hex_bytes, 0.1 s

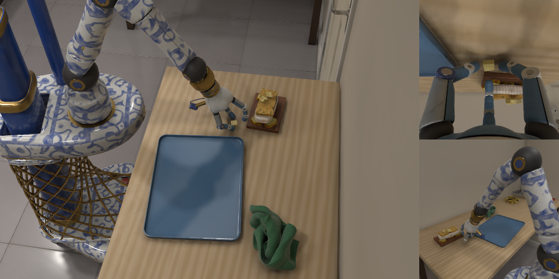R 47 1250 1121, 49 87 -3, 51 -25 82, 40, tips 0 -28 147, 24 14 146, -24 14 147. Base. Camera 1274, -2 77 64, 100 3 0

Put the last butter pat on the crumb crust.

8067FE80E800800800B7B800800800800800800800800800800800800
